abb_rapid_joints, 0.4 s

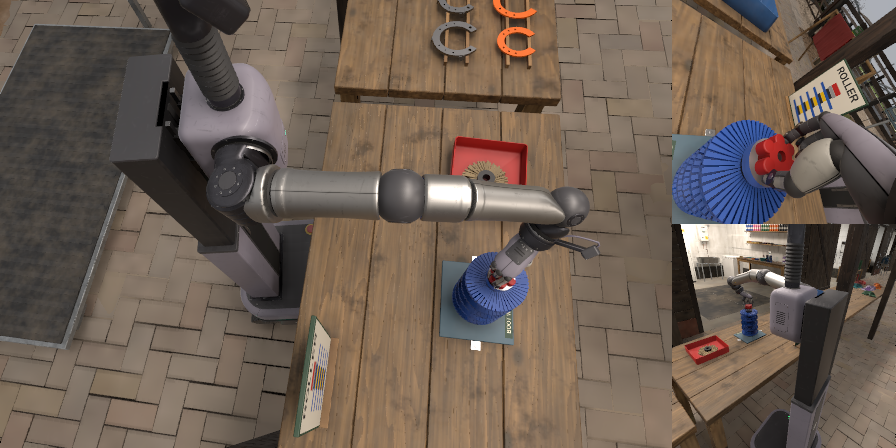R joints 104 12 18 35 136 102 -35, 563 -284 256, 0 -1 -100, -79 -61 0, 19, tips 9 18 104, 14 62 105, 6 38 53, -9 36 47. Torso joints 845. Base. Camera 282 -510 1141, -6 38 -92, 100 -3 -8
MoveAbsJ [104.4,11.5,18.2,34.9,136.5,101.6,-35.2], vmax, fine, tool0;
g_MoveTo 19.1;
Set_thumb [9.0,18.1,104.0];
Set_index [13.7,61.9,105.3];
Set_middle [5.5,37.7,52.6];
Set_ring [-8.5,36.3,46.5];
Set_torso [845.3];
Set_base [0.0,0.0,0.0];

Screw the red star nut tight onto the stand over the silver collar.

MoveAbsJ [104.3,11.5,18.2,34.6,136.7,102.0,-34.8], vmax, fine, tool0;
g_MoveTo 21.8;
Set_thumb [8.8,15.6,104.1];
Set_index [13.8,64.7,105.4];
Set_middle [5.5,37.7,52.5];
Set_base [0.1,-0.1,0.0];
